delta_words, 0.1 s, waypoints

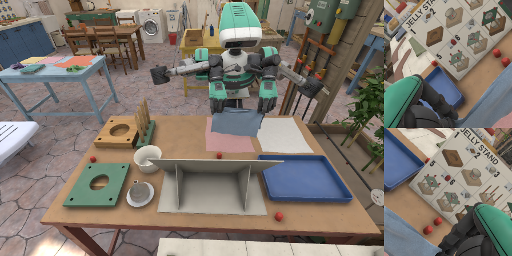R 119 491 724, -1 100 -1, 6 -1 -100, 0, tips 15 33 124, 19 46 124, 5 45 124, -12 47 121, -27 80 109. L 308 492 721, 1 100 -1, 23 1 97, 0, tips 11 -44 124, 21 -52 126, 4 -63 124, -12 -51 122, -28 -54 109. Base. Camera 696, -2 63 77, 100 3 0

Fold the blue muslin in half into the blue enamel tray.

R left 1 away 1 tipaway 0t501513496i500492496m501496498r500501500l500500500 L left 1 away 1 tipaway 0 open 1t506483493i499514494m501501500r500500500l500500500 B505523500
